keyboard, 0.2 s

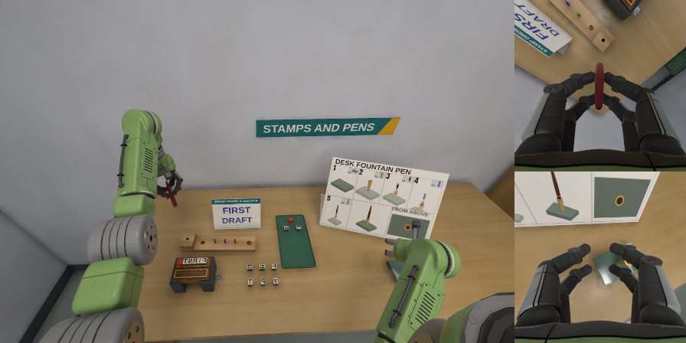R 483 666 369, 34 79 51, 92 -17 -35, 27, tips 18 -21 147, 18 22 147, -18 22 147, -18 -22 147. L -306 534 514, 0 100 0, -76 0 -65, 8, tips 18 11 146, 18 -14 146, -18 -6 146, -18 4 146. Base. Camera 796, 0 66 75, 100 0 0

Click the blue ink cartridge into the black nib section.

R> a42 f2 w18 k4 q9 j1 L> x8
